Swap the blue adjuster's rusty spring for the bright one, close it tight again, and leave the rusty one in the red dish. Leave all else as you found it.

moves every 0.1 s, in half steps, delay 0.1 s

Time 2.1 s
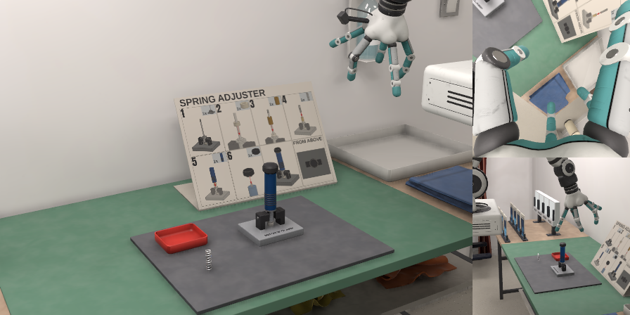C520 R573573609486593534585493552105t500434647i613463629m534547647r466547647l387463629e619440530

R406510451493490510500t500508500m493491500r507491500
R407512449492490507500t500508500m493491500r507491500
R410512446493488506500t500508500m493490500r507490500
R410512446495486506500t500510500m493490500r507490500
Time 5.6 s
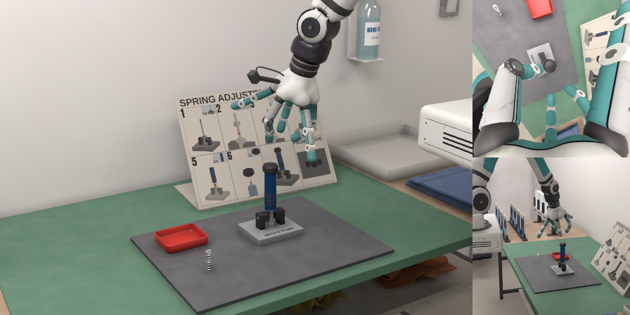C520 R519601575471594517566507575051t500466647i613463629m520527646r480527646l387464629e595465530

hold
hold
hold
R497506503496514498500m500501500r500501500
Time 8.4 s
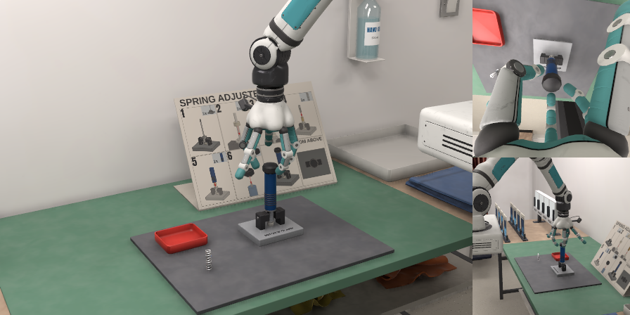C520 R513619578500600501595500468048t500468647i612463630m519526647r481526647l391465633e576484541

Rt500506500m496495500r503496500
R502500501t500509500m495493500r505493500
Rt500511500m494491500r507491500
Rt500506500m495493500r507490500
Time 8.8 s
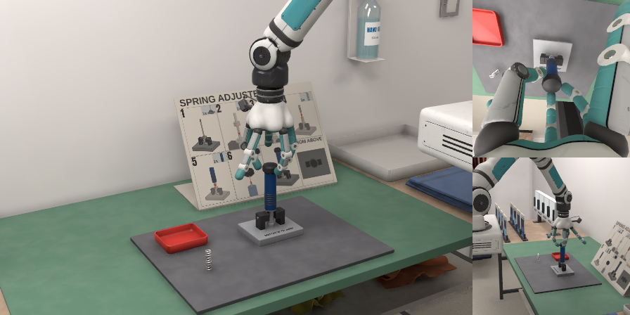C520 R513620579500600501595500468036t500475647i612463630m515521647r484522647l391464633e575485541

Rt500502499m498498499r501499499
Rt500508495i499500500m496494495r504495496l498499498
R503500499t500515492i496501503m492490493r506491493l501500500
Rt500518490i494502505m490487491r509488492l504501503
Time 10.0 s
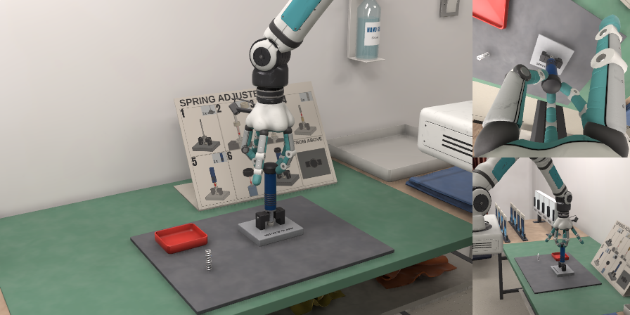C520 R513620579500600500600500502030t500478646i601467640m513519646r486519646l404469643e575485542

Ri498501501m492487493
Ri495502503
hold
R503498499500496500500i495502503
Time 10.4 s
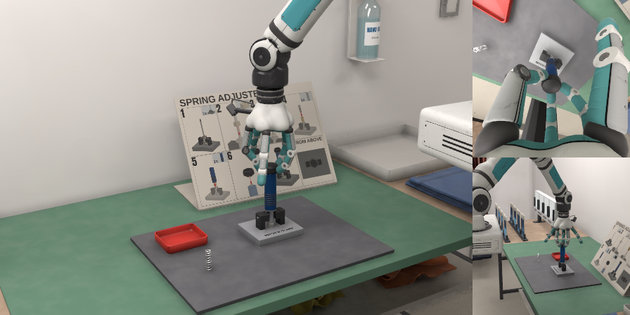C520 R513620579500600500600500509030t500478646i597469641m513519646r486519646l403468642e575485542

R503498499500472500500
R503498499500446500500i497501501
R503498499500422500500
R503498499500404500500i497501501m493487493
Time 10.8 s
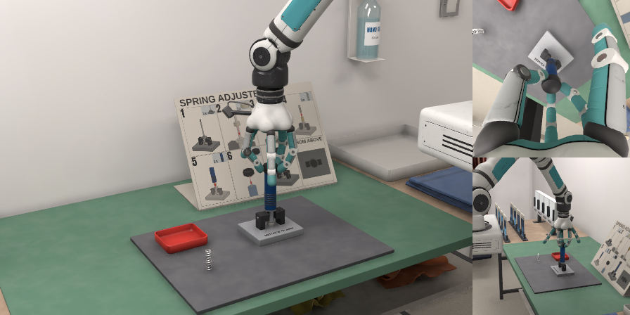C520 R513620579500600500593500537030t500478646i592470644m513519646r486519646l403468642e575485542

R503498499500396500500
R503498499500394500500
R503498499500394500500
R503498499500396500500
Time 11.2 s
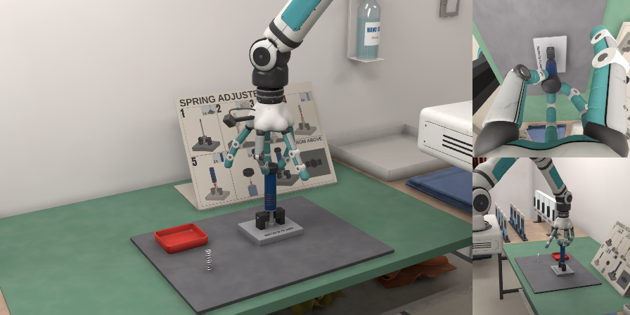C520 R513620578500600500539500592030t500478646i590471644m513518646r486519646l403468642e575485542

R503498499500396500500
R503498499500396500500
R503498499500394500500
R502498501500394500500
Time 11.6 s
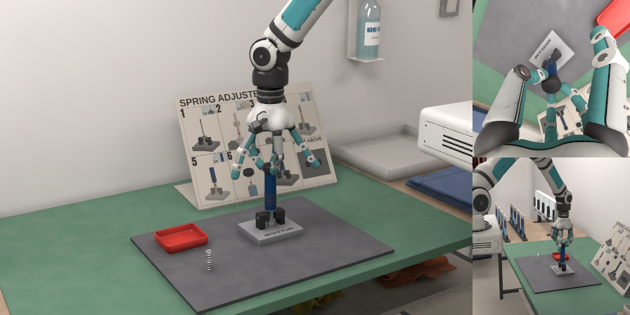C520 R513620578500600500461500592030t500478646i590471644m513518646r486519646l403468642e575485542

R502498501500396500500
R503498499500396500500
R503498499500394500500
R501498498500394500500
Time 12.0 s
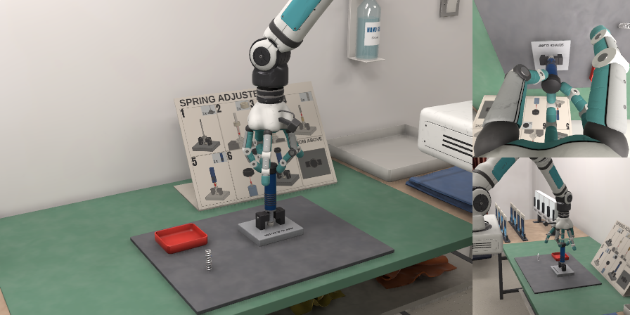C520 R513620578500600500407500536030t500478646i590471644m514518646r486519646l403468642e575485542

R501498498502396501500
R501498498502396501500
R501498498500396500500
R500498500500394500500i499500501m493488494r507488494
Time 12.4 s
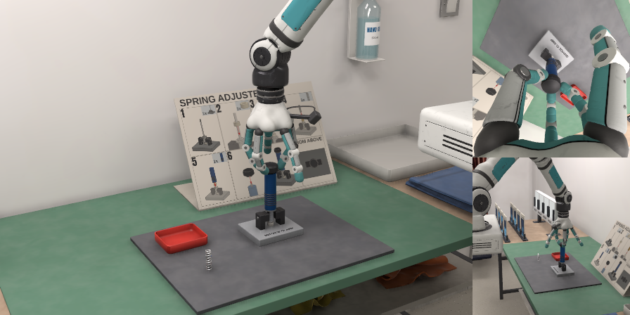C520 R513620578500600501409500458030t500478646i590471644m514518646r486519646l403468642e575485541

R502498501500394500500
R503498499500396500500
R501498498500396500500
R501498498500396500500
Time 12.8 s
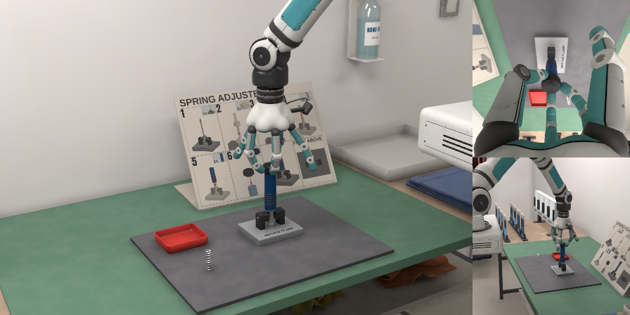C520 R513620579500600500467500405030t500477646i590471645m514518646r486519646l403468642e575485542

R501498498500394500500
R503498499500394500500
R503498499500396500500
R503498499500404500500
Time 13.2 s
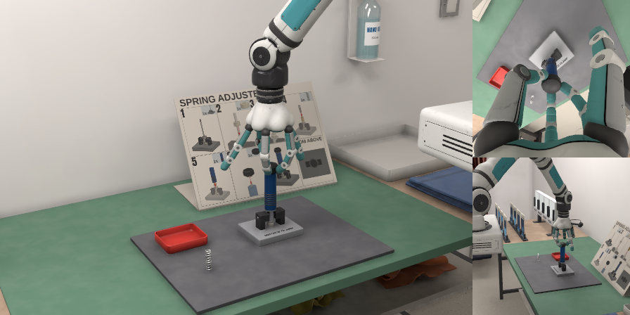C520 R513620579500600500546500411030t500478646i589471645m514518647r486519646l403468642e575485542

R503498499499440502500
R503498499499478502500
hold
Rm492488493r506487493
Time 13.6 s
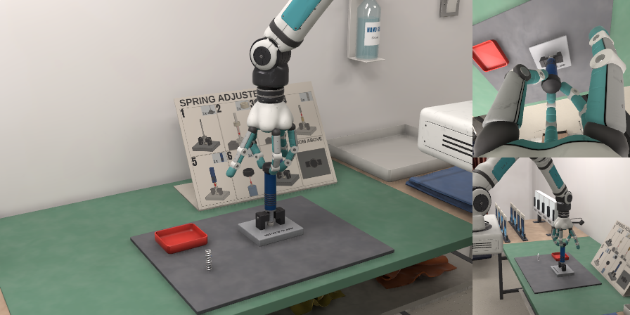C520 R513620579500600500575500434030t500478646i589471645m514518647r486519646l403468642e576485542

Rt500512494m494491495r505490495
R501498498500502500500t500504498m498497498r502497498l499500500
R501498498500504500500t500499500m501500500r500501500
R503498499500508500500
R503498499500510500500t500499500m500501500r499500500
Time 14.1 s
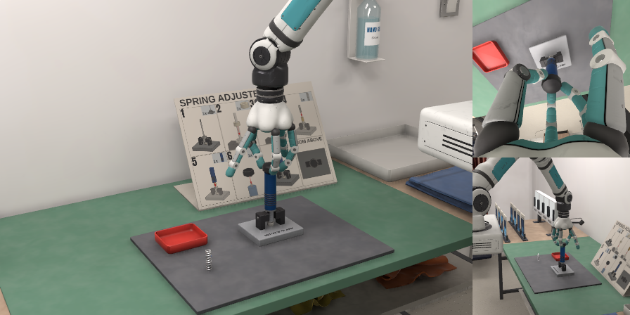C520 R513620579500600500573500432033t500476647i589471645m515519647r486521647l403469642e575485542

R503498499500518500500r499500500l501500501
R503498499500532500500t500497500i502500499m501503500r497502500l500500501
R503498499500562500500t500495500i509497495m503505500r497504500l495498496
R503498499500588500500t500496500i513496492m502504500r498503500l493497494
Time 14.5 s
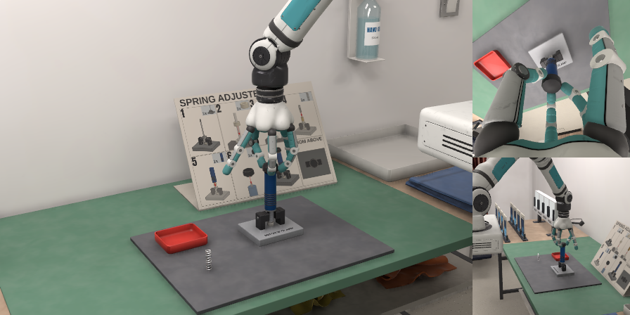C520 R513620579500600500557500418037t500474647i590471645m516521647r484522647l402468641e575485542

R503498499500598500500i516495489l488496490
R503498499500602500500i512496491l488496490
R503498499502602501500i510496492l491497493
R503498499502602501500i507498495
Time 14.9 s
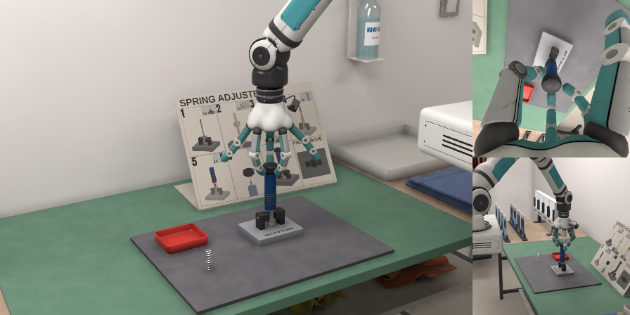C520 R513620579500600500486500401043t500471647i606466634m517524647r483524647l395466636e575485542

R503498499500602500500i505498496
R503498499500602500500l496499496
R503498499500602500500l496499496
R503498499499600502500
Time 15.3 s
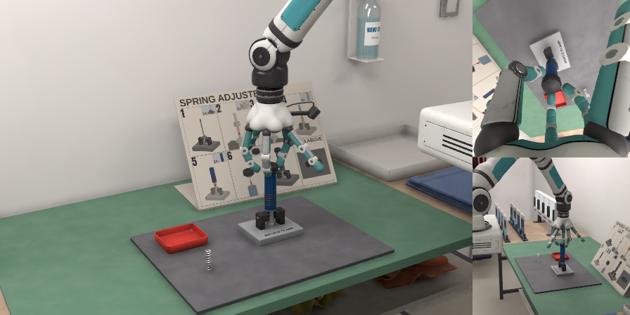C520 R513620579500600500420501440043t500471647i613463629m517524647r483524647l391464633e575485542

R503498499499600502500l497499498
R503496499500602500500
R503496499500602500500l496499496
R503498499500602500500
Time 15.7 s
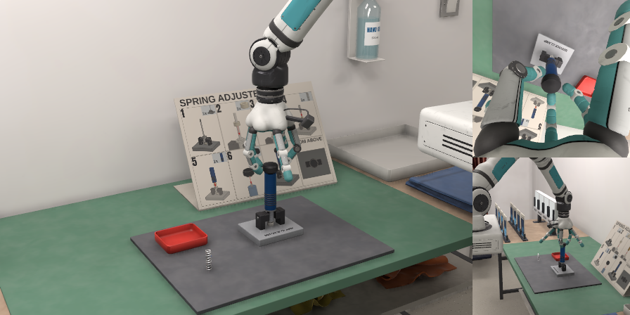C520 R513620579500600500401500513043t500471647i613463629m517524647r483524647l389464631e575485542

R503498499500602500500
R503498499500602500500
R503498499500600500500
R503498499500600500500
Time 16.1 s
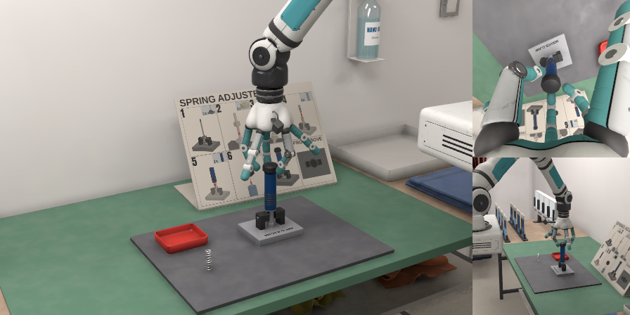C520 R513620579500600500439500579043t500471647i613463629m517524647r483524647l387463629e575485542

R503498499502602501500
R503498499501602503500l500500501
R503498499499602502500
R503496499500602500500
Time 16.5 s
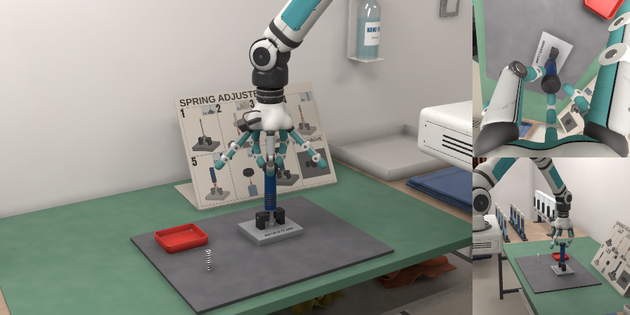C520 R513620578500600500512500599043t500471647i613463629m517524647r483524647l386463628e575485542

R503498499500600500500
R503498499500600500500
R503498499500602500500
R503498499500602500500
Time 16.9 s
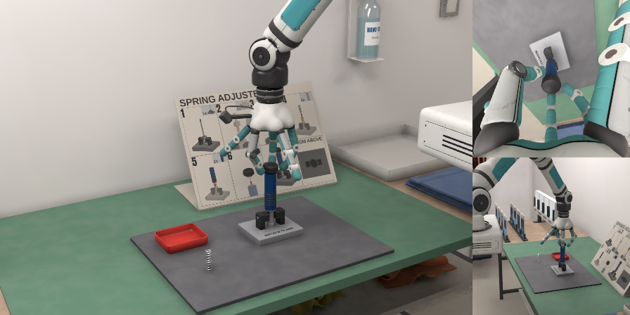C520 R513620579500600500578500562043t500471647i613463629m517524647r483524647l388464630e575485542

R503498499502602501500
R503496499502602501500
R503496499500600500500
R503498499500574500500
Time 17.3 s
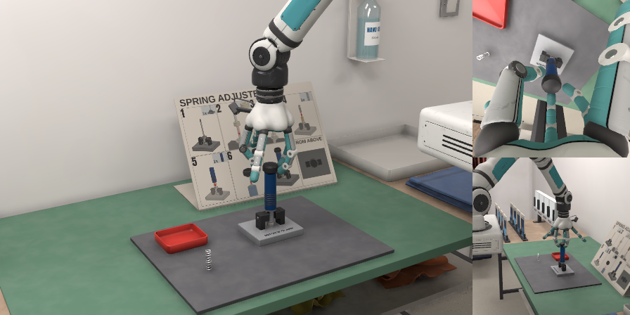C520 R513620579500600500599500489043t500471647i613463629m517524647r483524647l388464630e575485542

R503498499500534500500
hold
R503498499
Rt500501500m499499500r500499500
R503496499t500504500m497496500r502497500
Rt500505500m497495500r503496500
